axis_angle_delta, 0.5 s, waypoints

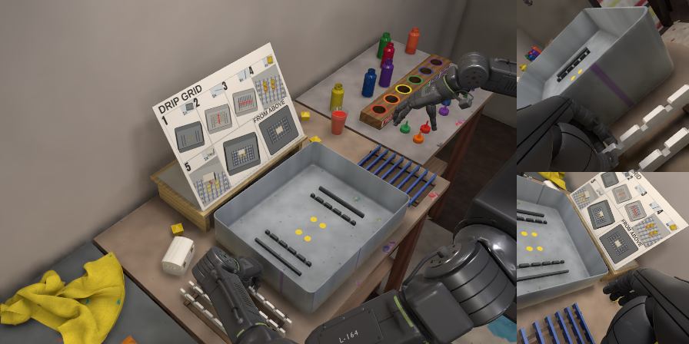R 434 -329 240, 0 0 -100, 86 51 0, 81, tips 13 -10 103, 18 89 104, 3 90 105, -11 90 102, -24 88 86. L 478 246 39, 0 0 -100, -5 100 0, 2, tips 13 -31 104, 20 -46 106, 5 -46 105, -8 -34 53, -17 -33 48. Base. Camera 14 691 1060, 50 -51 -70, -71 -70 0

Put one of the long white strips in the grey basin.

right position: 0.0 0.0 0.0; thumb: 0.0 0.0 0.0; index: 0.0 0.0 0.0; ring: 0.0 0.0 0.0; little: 0.0 0.0 0.0
left position: 0.6 -1.5 10.1; rotation: 0.02 -0.01 1.00 10.9; gripper: 0.0; thumb: 0.1 -0.8 -0.2; index: -0.1 0.5 -0.2; middle: 0.0 0.4 -0.2; ring: 0.0 0.0 -0.3; little: 0.0 0.0 -0.3
base: 0.0 0.0 0.0
